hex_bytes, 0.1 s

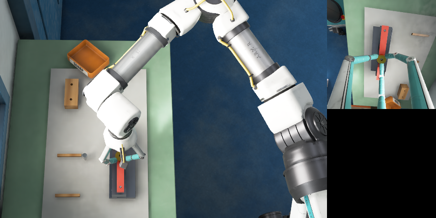R -22 1449 495, 0 100 0, -93 0 37, 23, tips 0 -18 198, 16 9 199, -15 10 198. Base. Camera 1544, 6 91 40, 100 -7 0

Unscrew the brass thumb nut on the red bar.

8008008007FE803565F34800800800800800800800800800800800800
